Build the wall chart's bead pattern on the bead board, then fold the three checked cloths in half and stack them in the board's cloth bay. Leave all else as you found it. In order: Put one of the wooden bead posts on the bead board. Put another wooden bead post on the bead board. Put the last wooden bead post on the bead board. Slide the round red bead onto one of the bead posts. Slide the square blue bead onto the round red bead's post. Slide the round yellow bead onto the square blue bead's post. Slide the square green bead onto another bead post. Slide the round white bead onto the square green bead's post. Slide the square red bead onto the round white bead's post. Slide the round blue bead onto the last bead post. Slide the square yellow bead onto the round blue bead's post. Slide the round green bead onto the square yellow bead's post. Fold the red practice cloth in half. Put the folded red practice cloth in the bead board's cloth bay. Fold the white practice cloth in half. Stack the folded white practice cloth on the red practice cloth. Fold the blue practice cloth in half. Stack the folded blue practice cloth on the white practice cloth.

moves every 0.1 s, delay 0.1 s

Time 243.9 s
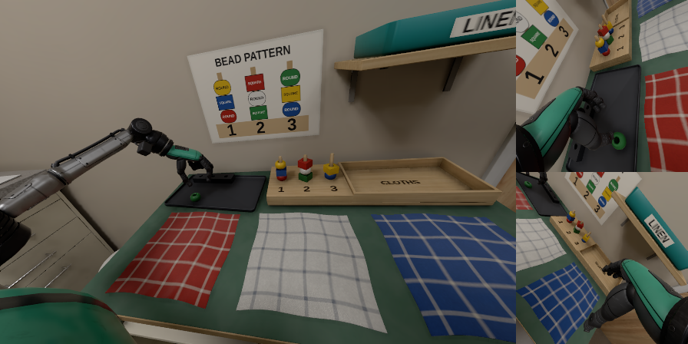C530 R592529287504600507480494598096t515488623i521606624m504606625r487607622l472604602e617538202 L437573374501600500408501461047t515484624i523422625m506422625r490460566l479461559e389536290 E532517

L480507500
L486504500500499501500
L493502500
hold
hold
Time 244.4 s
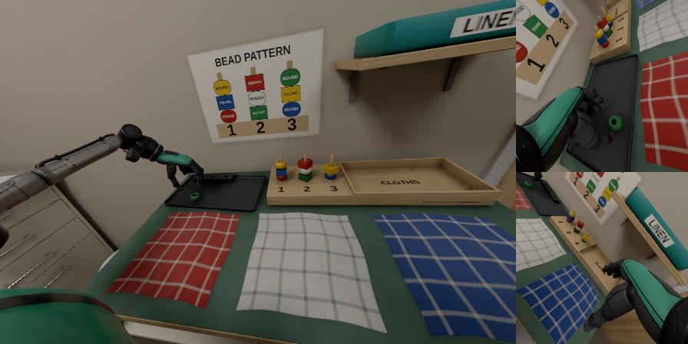C530 R592529287504600507480494598096t515488623i521606624m504606625r487607622l472604602e617538202 L429575375500600500408500460047t515484624i523422625m506422625r490460566l479461559e387532287 E532517

hold
L500503500
L500508500
L501515500
L501520500
L501523500
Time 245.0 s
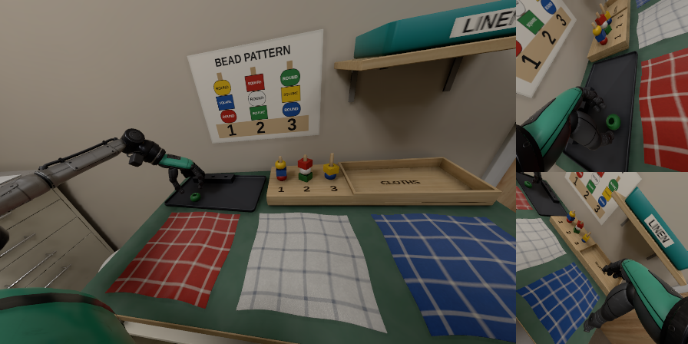C530 R592529287504600507480494598096t515488623i521606624m504606625r487607622l472604602e617538202 L429580375500600500408500460047t515484624i523422625m506422625r490460566l479461559e387532287 E532517

L501523499
L501518499
L500511500
L500506500
hold
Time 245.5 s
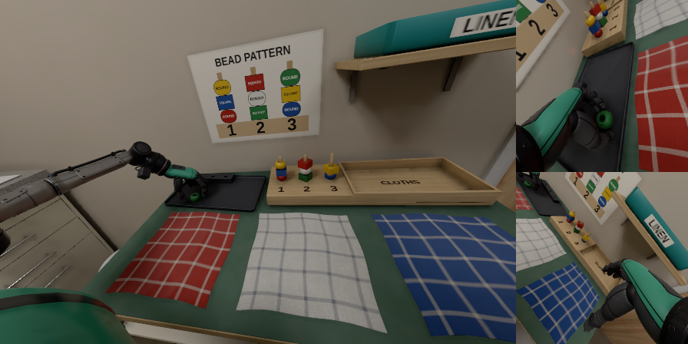C530 R592529287504600507480494598096t515488623i521606624m504606625r487607622l472604602e617538202 L429588375500600500408500460047t515484624i523422625m506422625r490460566l479461559e388533287 E532517

hold
hold
Lt500495500i500505500m500505500
hold
Lm500505500
Lt500496500i500505500m500505500
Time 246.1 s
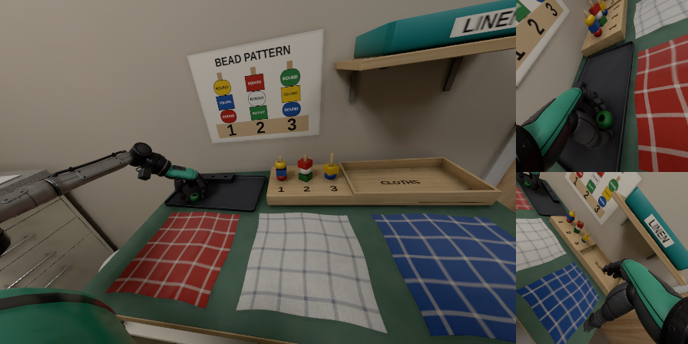C530 R592529287504600507480494598096t515488623i521606624m504606625r487607622l472604602e617538202 L430589375500600500408500460040t515481624i523426625m506426625r490460566l479461559e388533288 E532517

Lm500505500
Lt500497500i500505500m500505500
Lt500501500i500505500m500505500
Li500502500m500500499
Lt500495499m500502499
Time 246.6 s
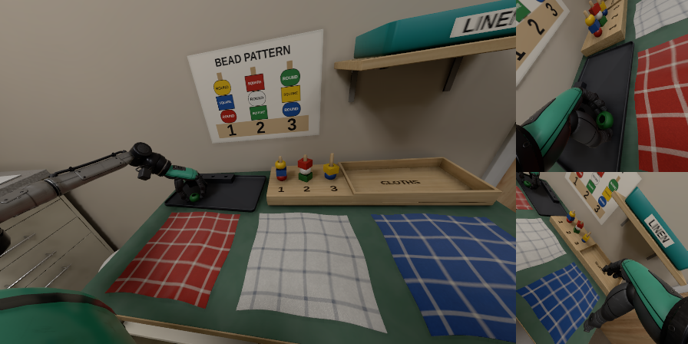C530 R592529287504600507480494598096t515488623i521606624m504606625r487607622l472604602e617538202 L430589375500600500408500460032t515479624i524432626m506432626r490460566l479461559e388533288 E532517

Lt501489498i500501499m500502499r500500497l501499498
Lm500504499
Li500504499m500505499r500500497l501499497
Lr500500497l500500497
Lr500500497
